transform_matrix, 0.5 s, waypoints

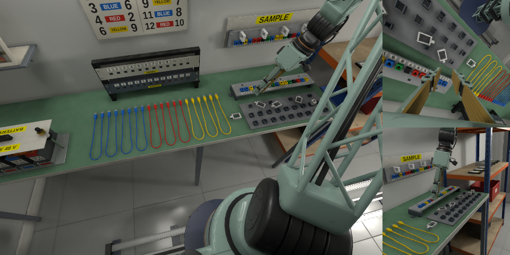R 598 -290 956, 9 35 -93, -44 85 28, 40. Base. Camera 49 195 1579, 53 -12 -84, -22 -98 0
matrix: -0.894 -0.439 0.087 0.598 -0.385 0.854 0.351 -0.290 -0.229 0.281 -0.932 0.956; gripper: 0.040
base: 0.000 0.000 0.000

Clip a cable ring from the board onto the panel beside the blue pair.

matrix: -0.578 -0.701 0.417 0.539 -0.443 0.699 0.561 -0.339 -0.685 0.140 -0.715 0.940
